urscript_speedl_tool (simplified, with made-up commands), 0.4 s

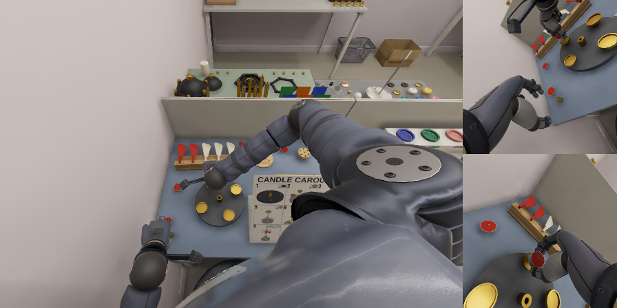R -88 734 378, 0 100 0, -26 0 97, 31, tips 15 22 124, 23 69 126, 7 69 125, -10 43 56, -22 42 51. L -214 670 133, -22 98 -2, 13 0 -99, 52, tips 15 -13 125, 24 -80 126, 6 -80 125, -10 -41 66, -21 -39 59. Base. Head -35 55. Camera 1575, 0 82 57, 100 0 0

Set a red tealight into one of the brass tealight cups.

right: speedl(in_tool([0.001, 0.001, 0.014, 0.00, 0.00, 0.00]), a=5)
right: rq_move(210)
right: set_thumb([0.000, 0.000, 0.000])
right: set_index([0.000, 0.000, 0.000])
right: set_middle([0.000, 0.000, 0.000])
right: set_ring([0.000, 0.000, 0.000])
right: set_little([0.000, 0.000, 0.000])
left: speedl(in_tool([0.000, 0.000, 0.000, 0.00, 0.00, 0.00]), a=5)
left: rq_move(116)
left: set_thumb([0.000, 0.000, 0.000])
left: set_index([0.000, 0.000, 0.000])
left: set_middle([0.000, 0.000, 0.000])
left: set_ring([0.000, 0.000, 0.000])
left: set_little([0.000, 0.000, 0.000])
set_base([0.000, 0.000, 0.000])
set_head([0.00, 0.00])
